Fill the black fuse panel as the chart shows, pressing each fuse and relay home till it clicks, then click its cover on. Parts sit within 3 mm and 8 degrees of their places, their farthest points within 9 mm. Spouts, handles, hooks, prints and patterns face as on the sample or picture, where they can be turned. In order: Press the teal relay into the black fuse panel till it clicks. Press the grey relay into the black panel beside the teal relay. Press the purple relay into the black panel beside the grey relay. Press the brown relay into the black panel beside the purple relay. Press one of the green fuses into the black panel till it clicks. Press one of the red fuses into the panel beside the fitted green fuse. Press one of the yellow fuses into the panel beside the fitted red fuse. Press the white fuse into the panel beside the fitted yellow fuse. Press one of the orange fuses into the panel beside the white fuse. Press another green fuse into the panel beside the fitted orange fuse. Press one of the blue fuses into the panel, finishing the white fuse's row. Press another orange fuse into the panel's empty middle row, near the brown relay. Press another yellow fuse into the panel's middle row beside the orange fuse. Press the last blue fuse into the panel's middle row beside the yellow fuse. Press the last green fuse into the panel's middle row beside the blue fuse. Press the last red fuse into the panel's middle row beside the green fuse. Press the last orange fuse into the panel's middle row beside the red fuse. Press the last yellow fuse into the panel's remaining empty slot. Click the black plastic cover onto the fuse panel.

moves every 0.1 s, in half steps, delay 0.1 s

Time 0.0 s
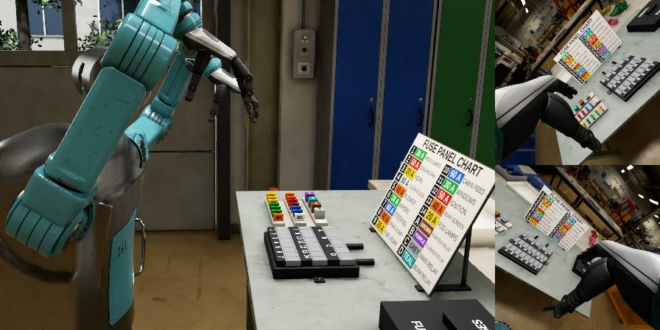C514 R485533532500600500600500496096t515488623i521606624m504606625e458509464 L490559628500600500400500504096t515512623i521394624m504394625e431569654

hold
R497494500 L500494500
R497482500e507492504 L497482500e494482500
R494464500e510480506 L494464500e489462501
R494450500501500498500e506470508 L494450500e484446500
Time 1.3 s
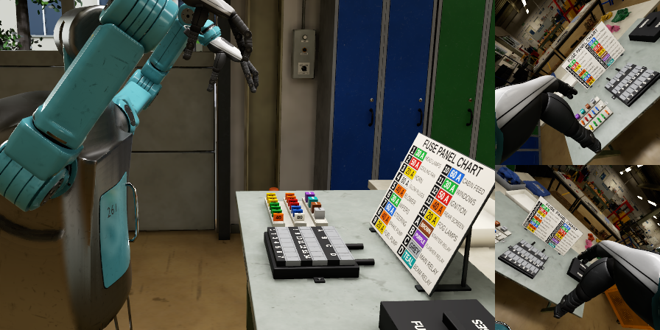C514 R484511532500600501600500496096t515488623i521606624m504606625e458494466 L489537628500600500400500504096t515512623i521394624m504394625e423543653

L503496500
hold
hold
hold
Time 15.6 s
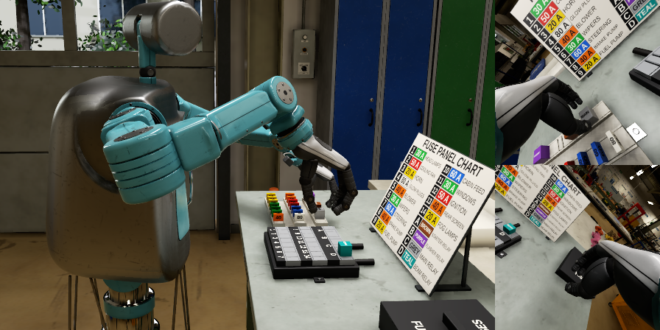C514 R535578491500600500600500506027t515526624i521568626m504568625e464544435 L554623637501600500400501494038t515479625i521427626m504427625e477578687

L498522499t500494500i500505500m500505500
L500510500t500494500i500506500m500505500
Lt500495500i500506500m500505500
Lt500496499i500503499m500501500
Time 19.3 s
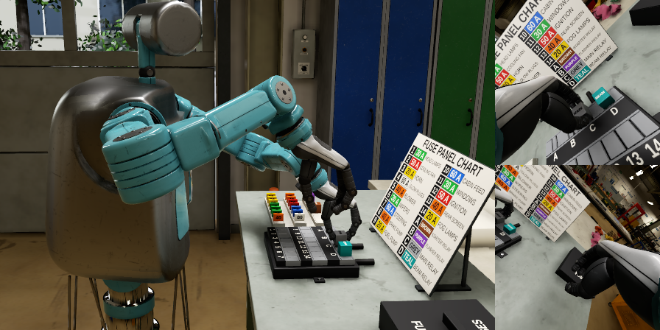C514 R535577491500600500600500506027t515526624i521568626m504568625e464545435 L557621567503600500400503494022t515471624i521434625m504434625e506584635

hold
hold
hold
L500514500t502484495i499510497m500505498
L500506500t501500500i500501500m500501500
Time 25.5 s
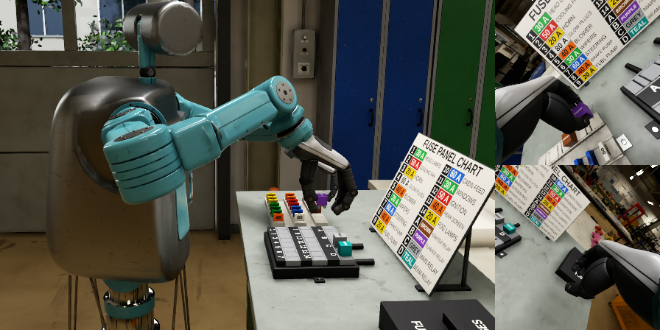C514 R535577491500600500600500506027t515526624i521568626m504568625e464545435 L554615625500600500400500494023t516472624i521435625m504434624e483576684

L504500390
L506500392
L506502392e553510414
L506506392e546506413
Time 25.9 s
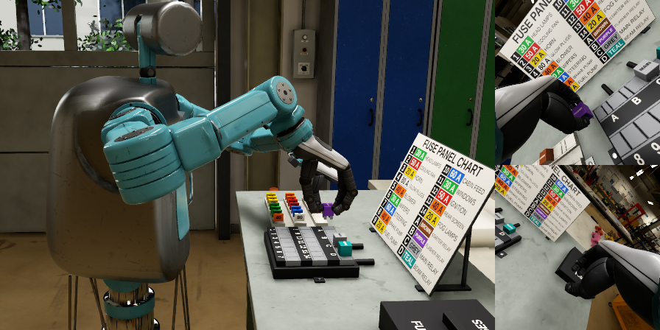C514 R535578491500600500600500506027t515526624i521568626m504568625e464545435 L555615599501600500400501494023t516472624i521435625m504434624e498582663

L505510399e537508413
L502514420t501478493e524510431
L501512446
L502508473
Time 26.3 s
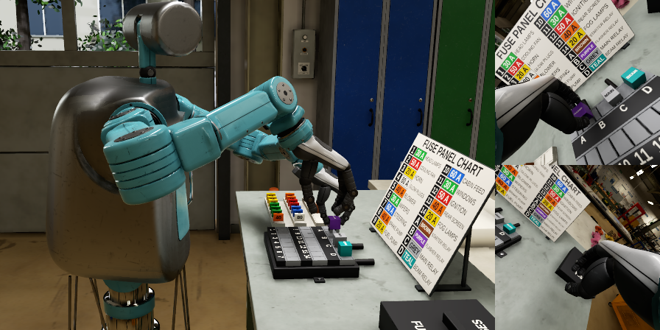C514 R535578491500600500600500506027t515526624i521568626m504568625e464545435 L556618583501600500400501494023t515472624i521435625m504434624e503583650

L502502491498500499500
hold
L499500502
hold
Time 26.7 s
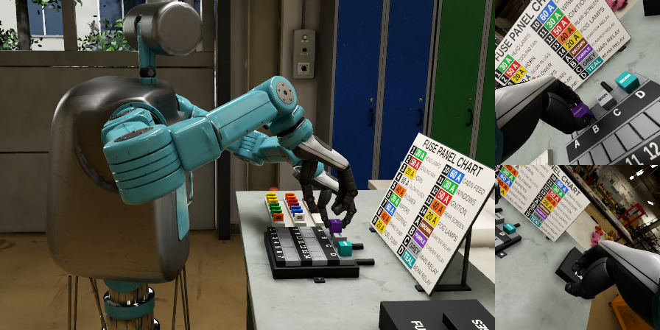C514 R535578491500600500600500506027t515526624i521568626m504568625e464545435 L556618581502600500400502494023t515472624i521435625m504434624e504584647

L499504502t502472490i500518494m501510497
L499510502t502471489i500519494
L500518500t503470488i499520493
L500522500m500511496
L499528502
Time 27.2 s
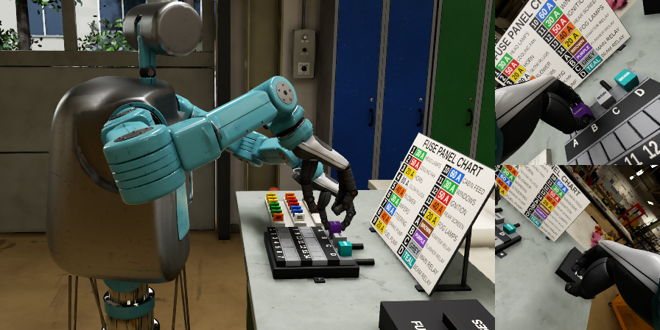C514 R535578491500600500600500506027t515526624i521568626m504568625e464545435 L556620581502600500400502494022t514472624i522435625m504434625e504585648

L497538500
L497538500502500501500
L496534502
hold
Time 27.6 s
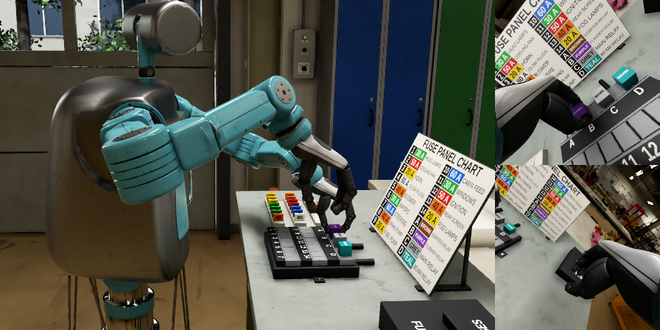C514 R535577491500600500600500506027t515526624i521568626m504568625e464545435 L556622581503600499400503494022t515471623i520435625m504435625e503586648

hold
hold
L499516502t502485496i500510497m500505499
L499506502t500501500i500501500m500501500
L500504500i500499500m500499500
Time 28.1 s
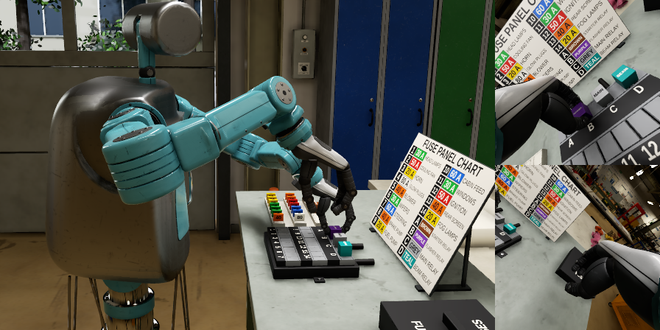C514 R535578491500600500600500506027t515526624i521568626m504568625e464545435 L556623581503600500400503494023t515472624i520435625m504434625e503586648

L499502502t500501500i500499500m500498500
L499500502t500501500i500498500m500498500
L499496502t500502500i500498500m500497500
L500490500t500506500i500494500m500495500
L500480500
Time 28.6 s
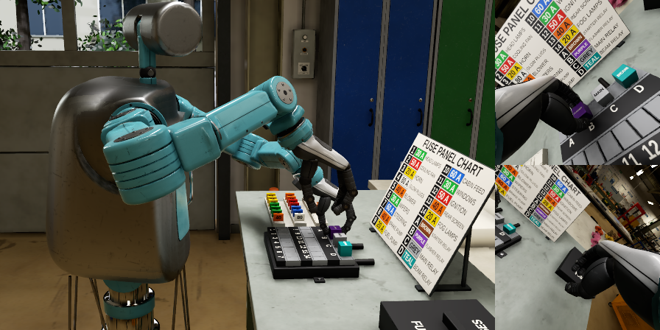C514 R535578491500600500600500506027t515526624i521568626m504568625e464545435 L556623582502600500400502494030t514475624i521431625m503431625e503586648

L501470498
L499464504e509478505
L498470533t501500501
L497478566m501500500
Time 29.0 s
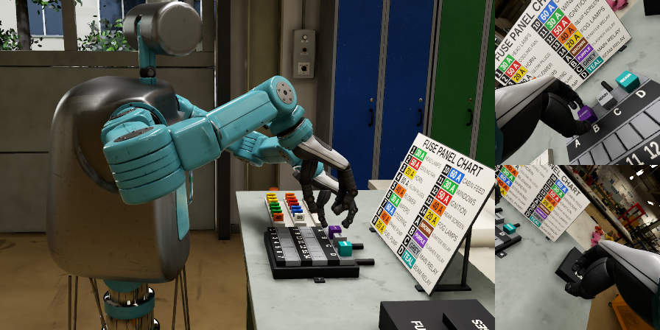C514 R535577491500600500600500506027t515526624i521568626m504568625e464545435 L556617582502600500400502494038t515480624i521426625m503427625e504583648

L496490591
L495496604
L495500611500500503500
L496500612e449480588
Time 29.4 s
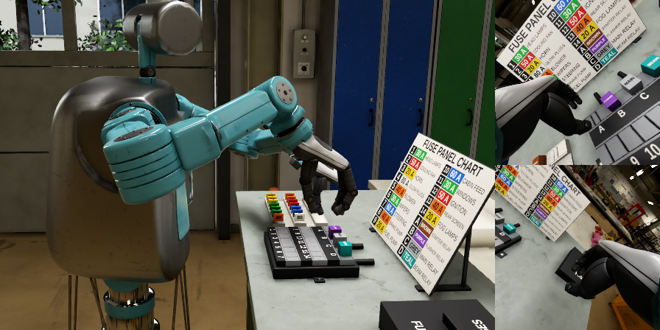C514 R535578491500600500600500506027t515526624i521568626m504568625e464545435 L555614599502600500400502494038t515480625i521426625m504427625e499582663

L496500612
L495500611
L493504610
L494508608500498503500
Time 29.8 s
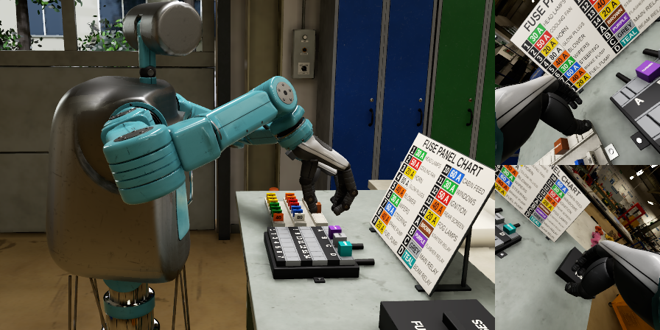C514 R535578491500600500600500506027t515526624i521568626m504568625e464545435 L554614622501600500400501494038t515479625i521426625m504427625e486578680

L497522605
L496534597
L496538573
L497532547
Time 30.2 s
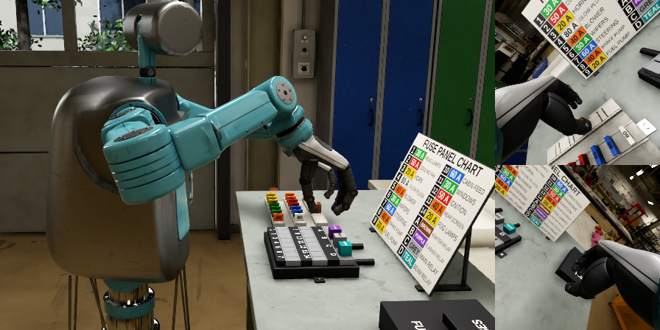C514 R535578491500600500600500506027t515526624i521568626m504568625e464545435 L553618644500600500400500494038t515479625i521426625m504427625e473574691

L500518524
hold
hold
hold
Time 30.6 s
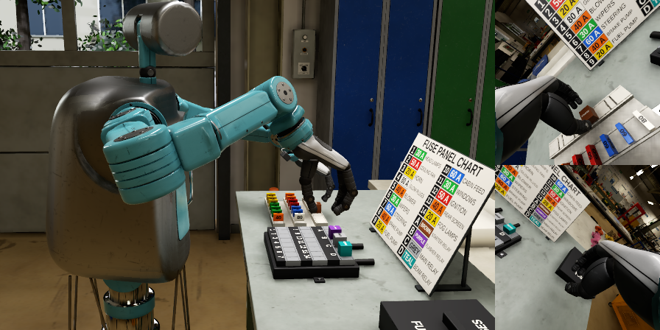C514 R535578491500600500600500506027t515526624i521568626m504568625e464545435 L553622651500600500400500494038t515479625i521426625m504427625e469573693

L500516497e500500500
L500532497t500497500i501503500m500502500e501504498
L500534500t500494500i501505500m500505500
L500524500i500505500
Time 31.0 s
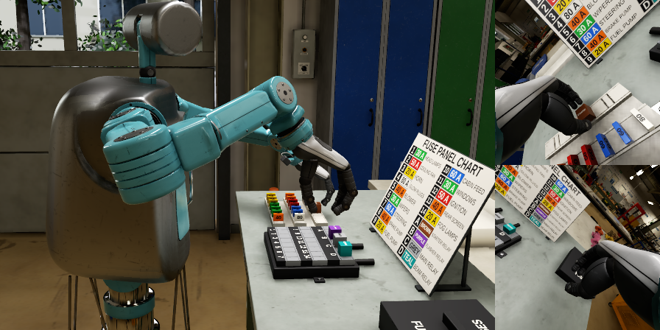C514 R535578491500600500600500506027t515526624i521568626m504568625e464545435 L553627650500600500400500493033t515477625i521429625m504429625e470574693

Lt500495500i500505500m500505500
Lt500495500i500505500m500505500
Lt499500500i500505500m500505500
L500502500t500492498i500505499m500502499
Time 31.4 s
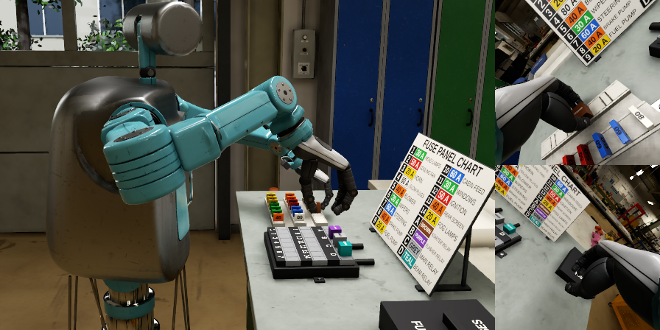C514 R535578491500600500600500506027t515526624i521568626m504568625e464545435 L553629650500600500400500493026t515473625i521433626m504433626e469575693

L500502500t501483495i499509497m500504498
L500500500t503475491i499513495m500506497
L500492500
L500482500t502477492i500515495m500508497
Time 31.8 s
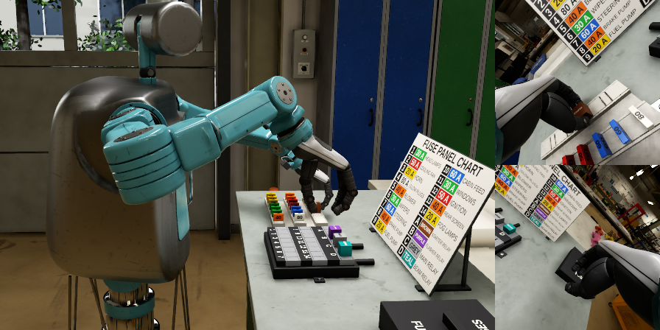C514 R535578491500600500600500506027t515526624i521568626m504568625e464545435 L553629650500600500400500493023t515471624i521434625m504433625e469575693

L500458497t502478493m500509497
L501440490i499516495
L501442462
L503458429
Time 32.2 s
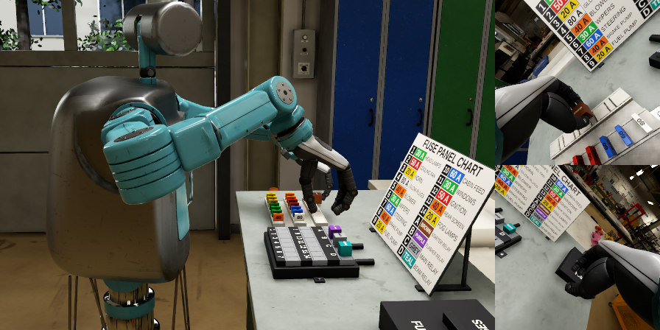C514 R535577491500600500600500506027t515526624i521568626m504568625e464545435 L553619649500600500400500493023t515471624i521434625m504433625e470573693

L506478407500502500500
L506492400
L505500399500500497500
L505500399e558520442
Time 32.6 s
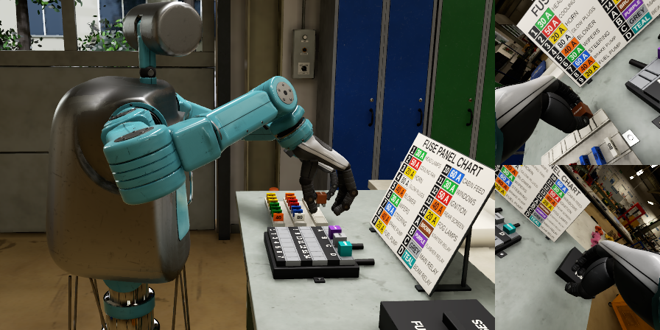C514 R535578491500600500600500506027t515526624i521568626m504568625e464545435 L554615630500600500400500494023t515471624i521434625m504434625e481576686

L503500398
L505502399
L505506402
L503512408
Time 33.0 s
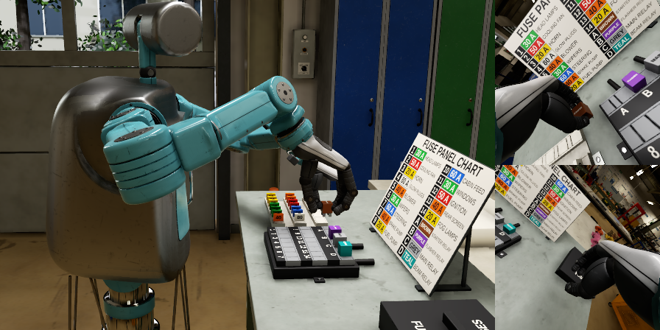C514 R535578491500600500600500506027t515526624i521568626m504568625e464545435 L555616608501600500400501494023t515471624i521434625m504434625e493581672

L503514429
L501512453
L501508477
hold
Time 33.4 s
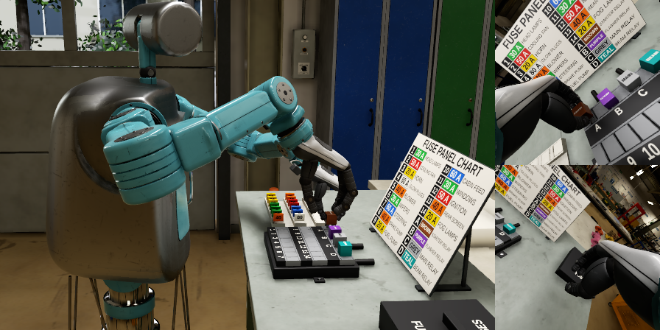C514 R535578491500600500600500506027t515526624i521568626m504568625e464545435 L555618595501600500400501494023t515471624i521434625m504434625e499584660

hold
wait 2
L497506500t502474490i500518494m500510496
L497514500t503470488i500520493m501511496
L499522502t503469488i499521493
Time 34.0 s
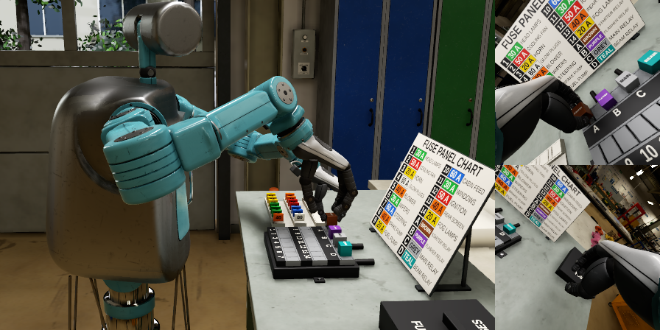C514 R535578491500600500600500506027t515526624i521568626m504568625e464545435 L555619595501600500400501494023t515471624i521434625m504434625e499584659

L499524502501500498500e495504503
L497530500e495506503
L497536500
L496536502
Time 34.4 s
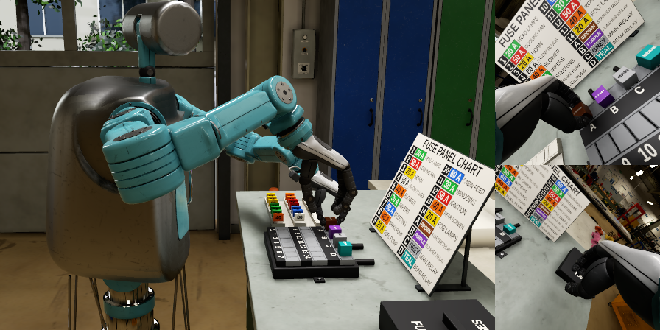C514 R535577491500600500600500506027t515526624i521568626m504568625e464544435 L555622595503600500400503494022t515471624i520434625m505434625e498585659

hold
hold
L499516502t503476492i500516495m500508498
L502506501t501492498i500505499m500503499
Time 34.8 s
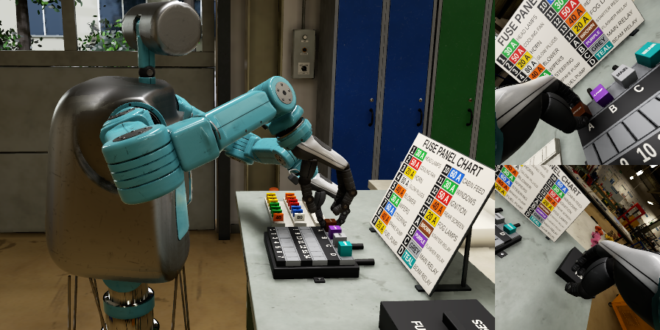C514 R535578491500600500600500506027t515526624i521568626m504568625e464545435 L555623595503600500400503494022t515471624i520434625m505434625e498586659

L502504501t500501500i500499500m500499500
L500502500t500501500
L500500500t500501500i500498500m500498500
L500496500t500501500i500498500m500498500
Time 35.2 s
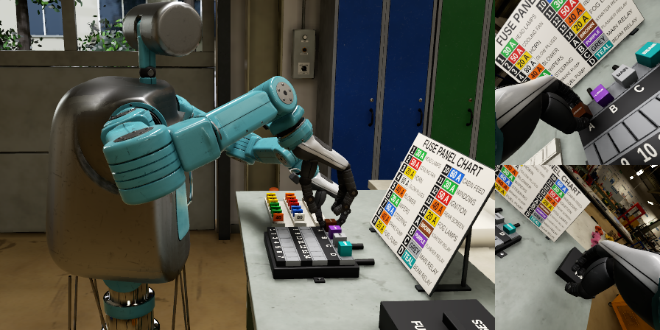C514 R535578491500600500600500506027t515526624i521568626m504568625e464545435 L555623595502600500400502494026t515473624i520432625m505432625e498586659

L500490500t500506500i500494500m500494500
L500480500t500507500
L500470500t500505500i501497500m500497500
L497464503500502500500t501496500i501504500m500503500
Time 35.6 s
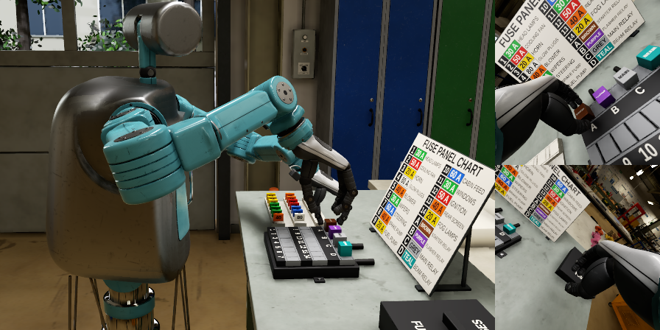C514 R535577491500600500600500506027t515526624i521568626m504568625e464545435 L555620595502600500400502494038t514479624i520427625m504427625e499585659

L486470520500504500500t501492500i501510500m500510500
L473480538498508499500t501497500i500503500m500502500
L472490539498520499500t501491498i500505498m500502499
L476494532498532499500t500499500i500503500m500502500
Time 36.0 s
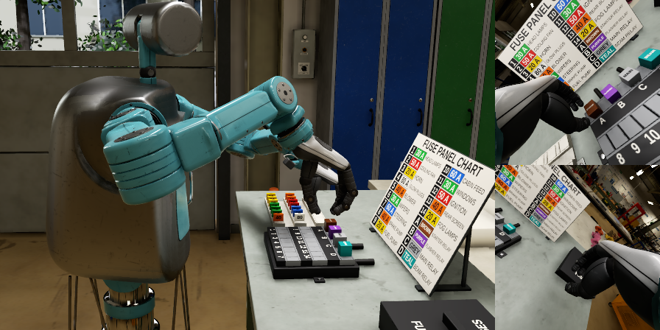C514 R535578491500600500600500506027t515526624i521568626m504568625e464545435 L551615600503600500400503499027t515474624i521433625m505432625e497583664

L481498526497536497500t500497500m500504500e463482558
L481500526497536497500i500502501m500504501
L479500527497538497500t500497500i500502500m500504500
L478500529497538497500t500491498i499507498m500503499
